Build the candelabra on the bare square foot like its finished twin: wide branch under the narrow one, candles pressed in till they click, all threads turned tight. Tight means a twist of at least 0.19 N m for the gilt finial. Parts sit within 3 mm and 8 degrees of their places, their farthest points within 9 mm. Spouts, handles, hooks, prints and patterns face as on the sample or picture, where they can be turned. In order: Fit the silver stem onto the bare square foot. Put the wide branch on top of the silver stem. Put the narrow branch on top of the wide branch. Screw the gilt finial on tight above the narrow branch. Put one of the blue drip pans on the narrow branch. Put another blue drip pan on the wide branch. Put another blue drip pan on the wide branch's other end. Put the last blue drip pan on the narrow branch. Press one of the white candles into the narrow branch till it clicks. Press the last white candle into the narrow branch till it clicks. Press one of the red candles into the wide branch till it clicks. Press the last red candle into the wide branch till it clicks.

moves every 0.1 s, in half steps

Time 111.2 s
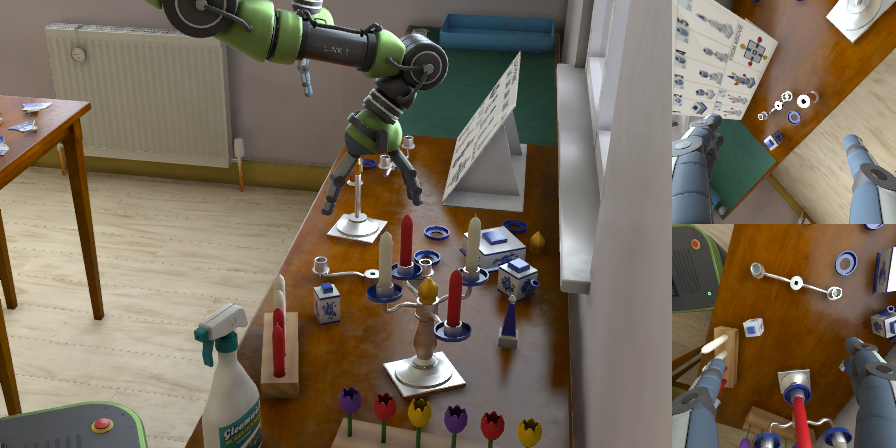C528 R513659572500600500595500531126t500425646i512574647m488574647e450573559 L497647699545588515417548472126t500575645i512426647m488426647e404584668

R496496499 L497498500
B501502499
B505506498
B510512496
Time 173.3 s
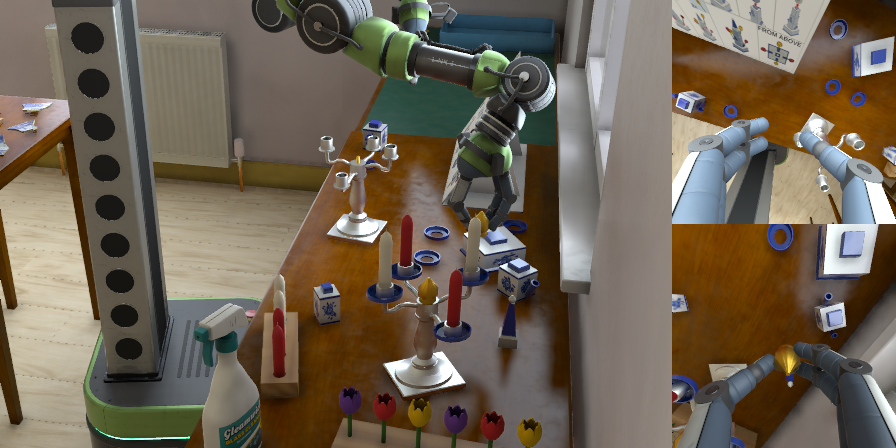C528 R557668573500600500591500541018t500483645i512519646m488519646e497596618 L535640679500600500506500400034t500526645i512475647m488475647e466621737

R496448502e507442498 L496452502e501450498
R496448502e504442498 L496450502e503448500
R496448505e506442499 L496450502e503448500
R496444505e504442498 L499446502e504446498
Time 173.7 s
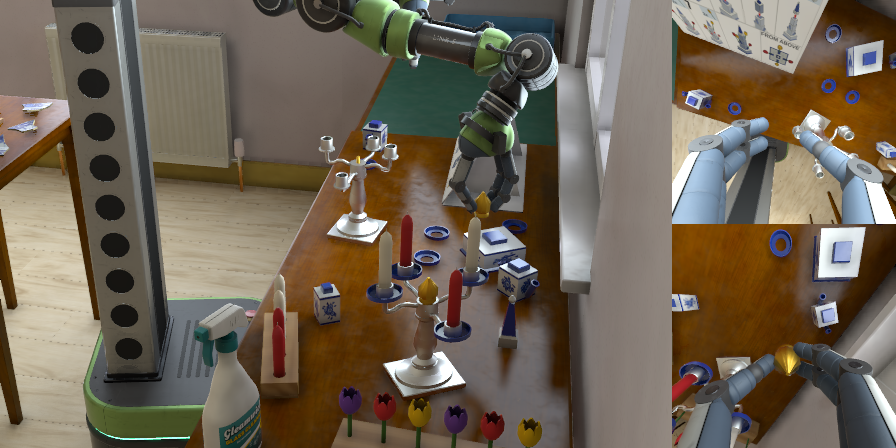C528 R557660573500600500591500541018t500483645i512519646m488519646e497587618 L535633679500600500506500400034t500526645i512475647m488475647e466612737

R496446505e506440499 L497448503e504446498
R496444502e505440497 L497446503e504446498
R496446502e507440498 L497448503e503448500
R496446502e505440497 L499448502e504448498
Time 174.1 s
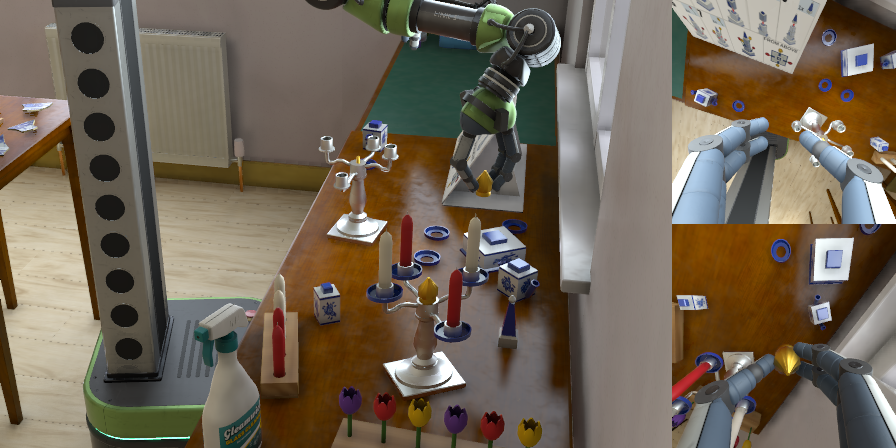C528 R557650573500600500591500541018t500483645i512519646m488519646e497577618 L535622679500600500506500400034t500526645i512475647m488475647e466603737

R496448502e507440498 L499450502e503448500
R496452502e507438498 L497456503e500450500
R495462503e508440496 L496464502e499454502
R495474503e508456496 L496476502e500468500
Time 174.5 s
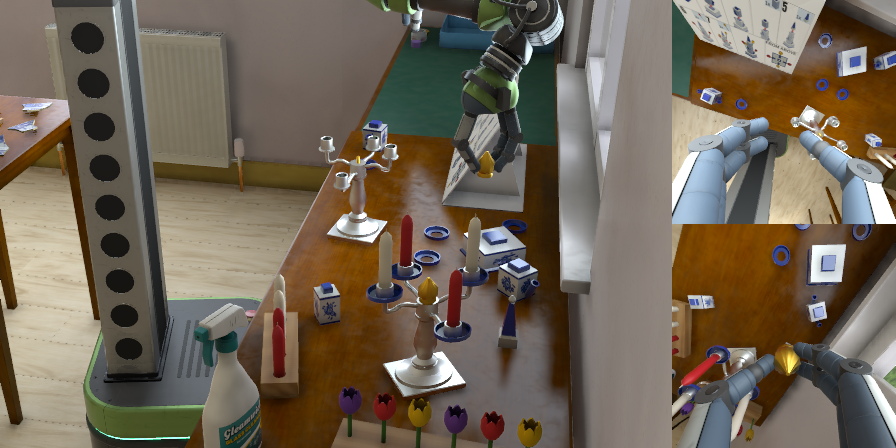C528 R557642573500600500591500541018t500483645i512519646m488519646e497568618 L535614679500600500506500400034t500526645i512475647m488475647e465594737

hold
hold
hold
R503502503495508491500 L487514510503506497500t500495500i500506500m500505500
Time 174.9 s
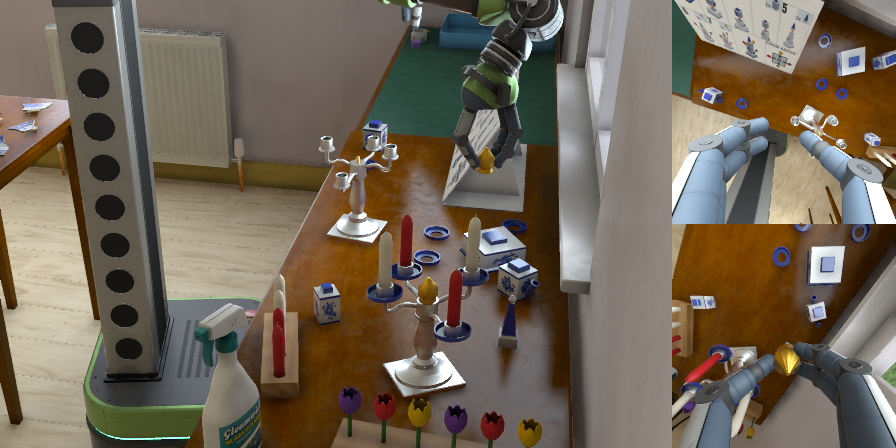C528 R557641573500600500591500541018t500483645i512519646m488519646e497566618 L535613679500600500506500400034t500526645i512475647m488475647e465592737

R505510504493518481500 L472532518505516497500
R504520508492532470500 L454556527511528493500t500495500i500506500m500505500
R501524514491542461500 L442570532513538490500t500495500i500506500m500505500
R493528520492552457500 L432584535517548486500t500495500i500506500m500505500
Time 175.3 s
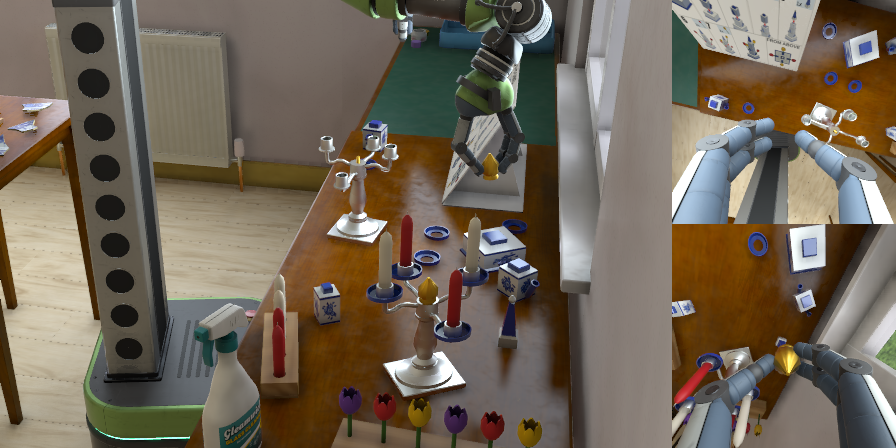C528 R559644573516599494596486525018t500483645i512519646m488519646e490576621 L529622683504600505491505401022t500520645i512482647m488481647e459597740

R484528528495558456500 L428594536520556483500t500495500i500506500m500505500
R473526535499564460500m500490497 L428596531521562478500t500495500i500506500m500505500
R463526545504568464500 L431598523519566477500t500495500i500505500m500505500
R451526553508570468500 L437596513516568474500t500498500i500501500m500502500
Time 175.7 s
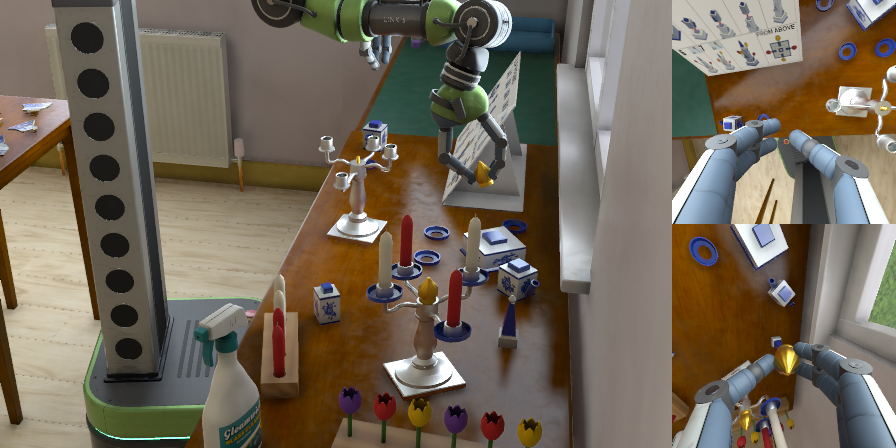C528 R556650579535592482592463489018t500483645i512519646m488518646e476590628 L517639688520597513458521412009t500514645i512488647m488486647e444603746

R439526564513570472500 L442596504513568475500t500496499i500504499m500503499
R429526576518570478500 L447594495509568474500t500498500i500501500m500503500
R420528587523568485500 L452592486506568474500t500496498i500505498m500504498
R416526594525564492500 L460590477502568473500t500492497i500507497m500507498
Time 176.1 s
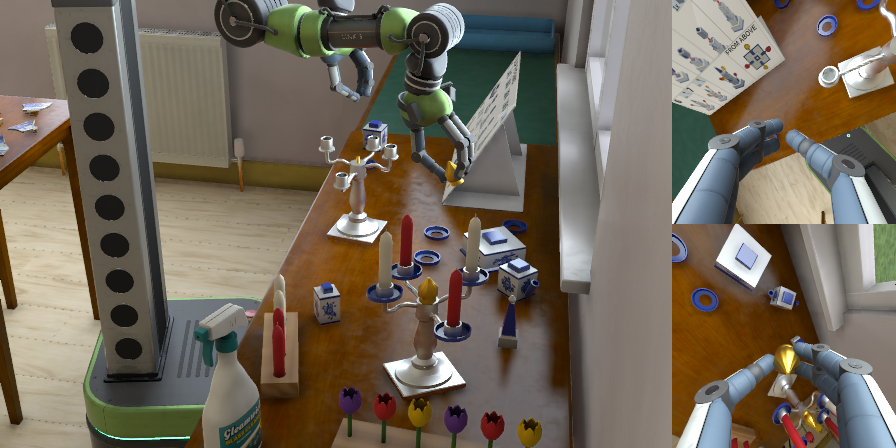C528 R544655591538589474572453448018t500483645i512519646m488518646e459601637 L508657687540591506430535438003t500511645i512491647m488490646e433606752

R415526599527560496500 L463588469500570472500t500501500i500499500m500500501
R417522600527556502500 L468588460496570473500
R418520601528550507500 L473588451493570474500t500504502m500497501
R420516602528546513500 L478590442491570474500m500499500
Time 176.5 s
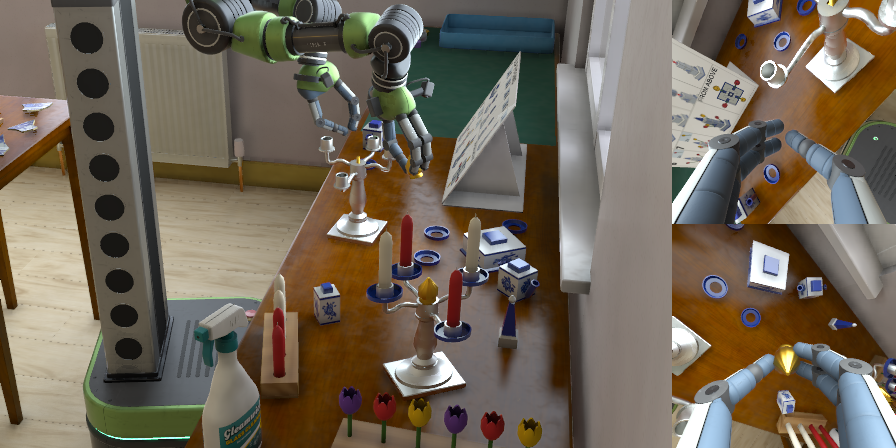C528 R529659609529593476547464420018t500483645i512518646m488518646e443606646 L502673680553583485417548471003t500511645i512491646m488490647e428607756

R421514604528542516500 L480590436489568475500
R424510603527538517500 L481592432487566478500
R426506605527534520500 L486594429486560483500
R432502600526530522500 L503588434489542488500
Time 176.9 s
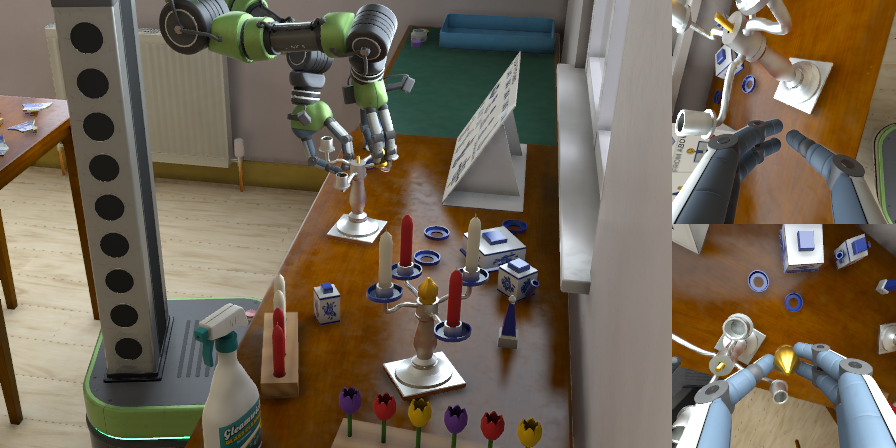C528 R516662628515598487528483406018t500483645i512518646m488518646e432608651 L499690667552573457419559502004t500511645i512490646m488490646e431606751

R440500591523524522500 L520574444494524495500
R453498572520518519500 L526552459
R465498554516512516500 L523536475500502500500
R479498532 L512526489
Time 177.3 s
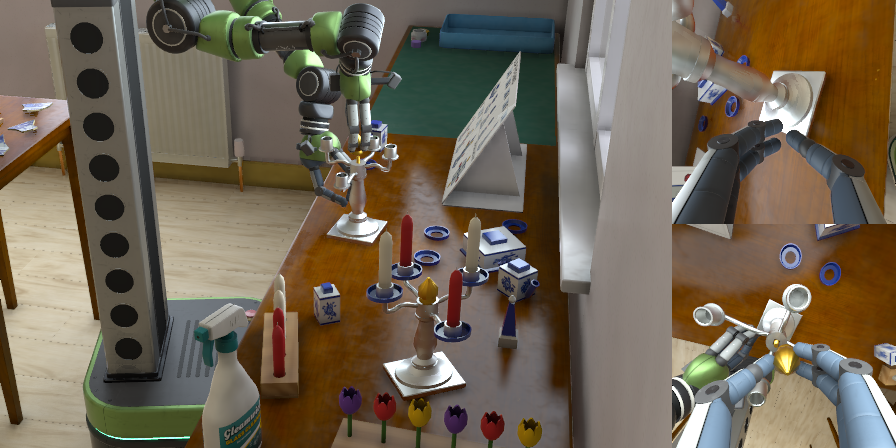C528 R506662643502600499517498401018t500483645i512518646m488518646e426608653 L503701658549571450421561508004t500511645i512490646m488490646e442602739

L504520498
L499516502
L497514503
R499498502 L500512500
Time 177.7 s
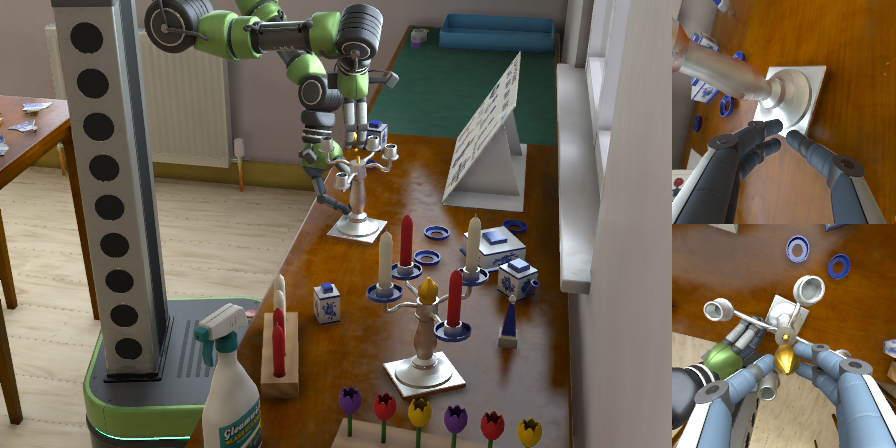C528 R505662644500600500516500401018t500483645i512519646m488518646e426608654 L504705658550571450421561508004t500511645i512490646m488490646e446600735

L497510500
L499508502
L499508502t500503501
Lt500505502
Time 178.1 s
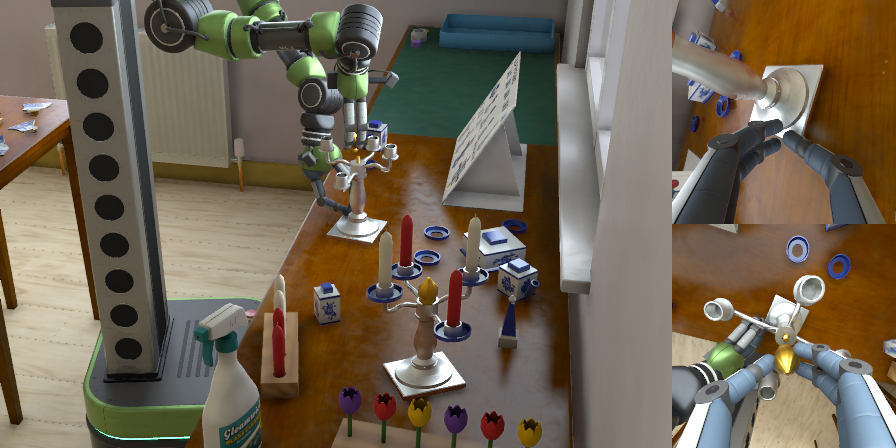C528 R505662645500600500516500401018t500483645i512519646m488518646e426608654 L503706658550571450421561508000t500507643i512490646m488490646e447599733

L502506501t500506503
Lt500507504
Lt500508504
Lt500510504
Lt500511504
Lt500511505
R503500500 Lt500512505
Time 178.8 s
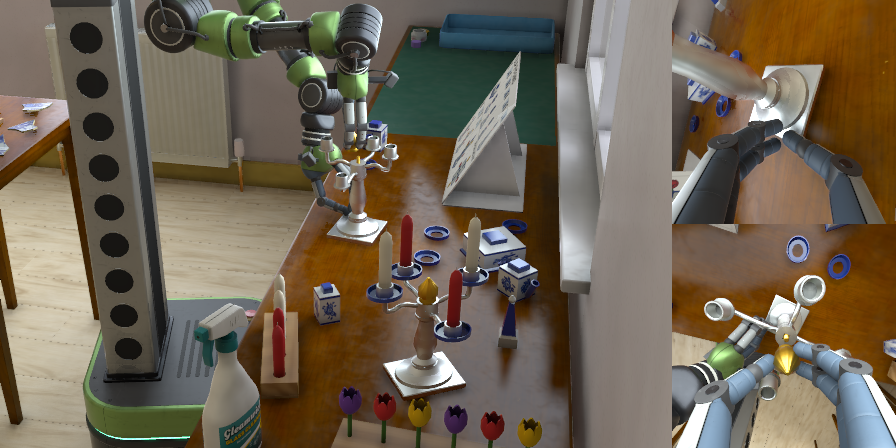C528 R505662645500600500516500401018t500483645i512519646m488518646e426608654 L503706658549571450421561508000t500507644i512490646m488490646e447599733

R504502498 Lt500512505
Lt500513505
Lt500514505
hold
Lt500515505
hold
R502500501 Lt500516506
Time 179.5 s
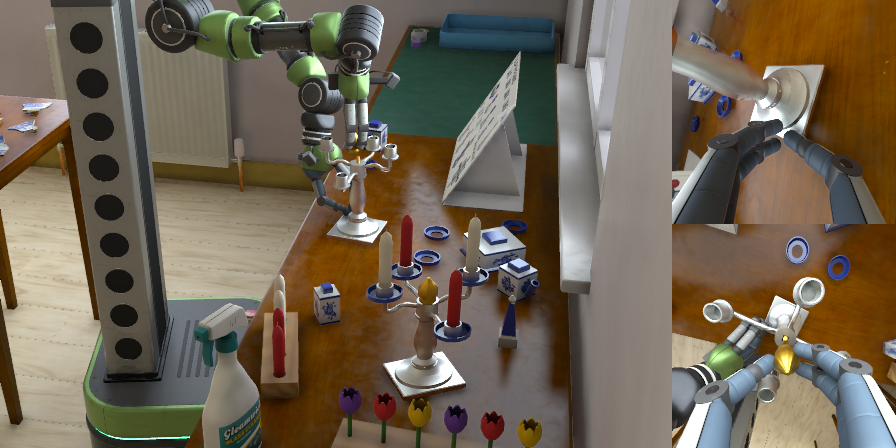C528 R506662644500600500516500401018t500483645i512519646m488518646e427608653 L504706658550571450421561508001t500508644i512490646m488490646e447599733

R510506503499500502500 Lt500517506
R516512503496500502500
R514514502
R510514501 Lt500518505
